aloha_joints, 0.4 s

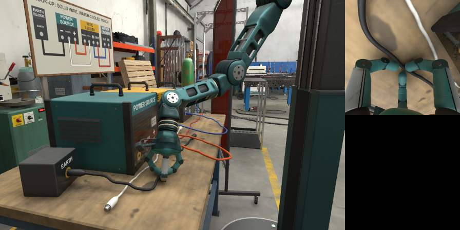R joints -33 30 48 35 -60 99, 476 301 -3, 13 -5 -99, 14 -99 7, 16, tips 0 -18 134, 14 8 133, -14 8 133. Torso joints 764. Base. Camera 378 943 344, 10 -97 -22, -100 -10 -1
[-0.573, 0.520, 0.837, 0.607, -1.054, 1.735, 0.11, 0.000, -0.018, 0.134, 0.014, 0.008, 0.133, -0.014, 0.008, 0.133, 0.764, 0.000, 0.000, 0.000]

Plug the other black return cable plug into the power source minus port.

[-0.574, 0.520, 0.851, 0.601, -1.065, 1.745, 0.23, 0.000, -0.029, 0.139, 0.022, 0.013, 0.137, -0.023, 0.013, 0.137, 0.764, 0.000, 0.000, 0.000]
